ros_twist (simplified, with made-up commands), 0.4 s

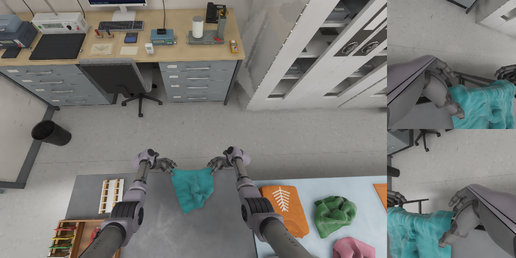R 376 -111 779, -51 76 -40, 62 0 -79, 63, tips 11 -9 123, 24 80 125, 5 57 125, -11 40 66, -27 37 59. L 381 114 781, -49 -78 -38, -62 0 78, 63, tips 11 10 123, 23 -80 126, 5 -57 125, -11 -40 66, -27 -37 59. Base. Camera 220 -2 1731, 41 -1 -91, -3 -100 0

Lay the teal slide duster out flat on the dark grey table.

right_twist: {linear: {x: 0.000, y: 0.011, z: 0.001}, angular: {x: 0.00, y: 0.00, z: 0.00}}
right_gripper: {position: 0.063}
right_thumb: {thumb_x: 0.000, thumb_y: 0.000, thumb_z: 0.000}
right_index: {index_x: 0.000, index_y: 0.000, index_z: 0.000}
right_middle: {middle_x: 0.000, middle_y: 0.000, middle_z: 0.000}
right_ring: {ring_x: 0.000, ring_y: 0.000, ring_z: 0.000}
right_little: {little_x: 0.000, little_y: 0.000, little_z: 0.000}
left_twist: {linear: {x: -0.002, y: -0.001, z: 0.002}, angular: {x: 0.00, y: 0.01, z: 0.01}}
left_gripper: {position: 0.063}
left_thumb: {thumb_x: 0.000, thumb_y: 0.000, thumb_z: 0.000}
left_index: {index_x: 0.000, index_y: 0.000, index_z: 0.000}
left_middle: {middle_x: 0.000, middle_y: 0.000, middle_z: 0.000}
left_ring: {ring_x: 0.000, ring_y: 0.000, ring_z: 0.000}
left_little: {little_x: 0.000, little_y: 0.000, little_z: 0.000}
cmd_vel: {linear: {x: 0.000, y: 0.000}, angular: {z: 0.000}}
